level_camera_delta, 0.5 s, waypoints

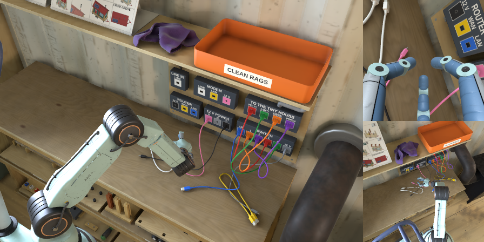R -12 1193 1094, -5 47 88, 92 -32 22, 29, tips 0 -22 147, 19 11 147, -20 12 147. Base. Camera 1298, 0 70 72, 100 0 0

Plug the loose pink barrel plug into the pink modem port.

R479545521486482490501i500500500m500500500
